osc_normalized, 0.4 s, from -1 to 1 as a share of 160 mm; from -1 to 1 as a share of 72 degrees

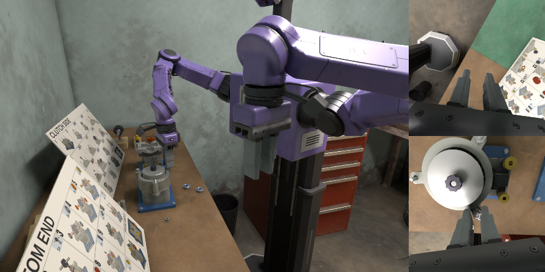R 409 -150 127, 0 0 -100, -5 -100 0, 17. L 421 329 317, 0 0 -100, 100 7 0, 26. Base. Camera 718 639 534, -48 -81 -34, -86 51 -1

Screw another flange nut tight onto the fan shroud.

[-0.001, -0.001, 0.001, 0.003, 0.000, 0.534, 0.63, 0.000, 0.000, 0.000, 0.000, 0.000, 0.000, 0.46, 0.000, 0.000, 0.000]
